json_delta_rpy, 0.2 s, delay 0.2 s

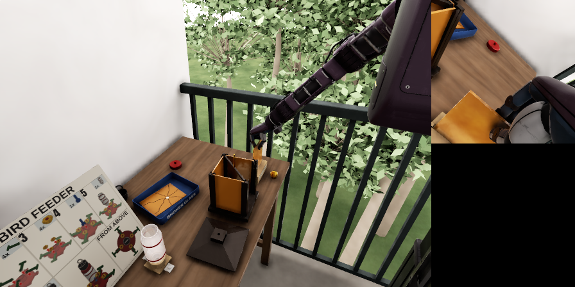R 457 -356 900, 0 0 -100, 99 10 0, 0, tips 13 31 103, 20 40 104, 5 41 104, -8 33 53, -18 33 48. Base. Camera 131 436 1450, 47 -71 -53, -84 -54 -4

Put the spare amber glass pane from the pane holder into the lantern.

{"arm": {"position": {"x": 0.8, "y": 0.1, "z": 34.6}, "ring": {"ring_x": 0.0, "ring_y": 0.0, "ring_z": -1.4}}}
